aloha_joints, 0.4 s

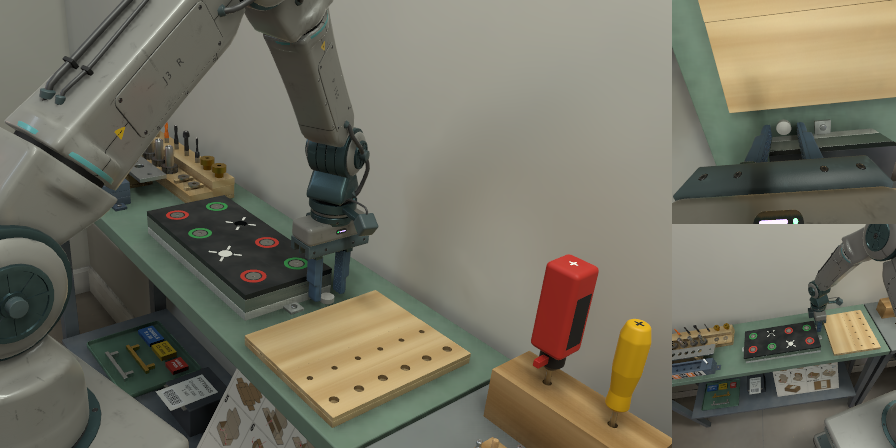R joints 2 43 9 102 -11 35 -62, 574 42 23, 0 0 -100, -97 24 0, 36. Torso joints 530. Base. Camera -146 -526 552, 72 56 -42, 63 -77 6
[0.040, 0.757, 0.163, 1.787, -0.199, 0.618, -1.090, 0.33, 0.530, 0.000, 0.000, 0.000]

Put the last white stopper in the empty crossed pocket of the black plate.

[0.037, 0.769, 0.161, 1.785, -0.202, 0.606, -1.088, 0.33, 0.530, 0.000, 0.000, 0.000]
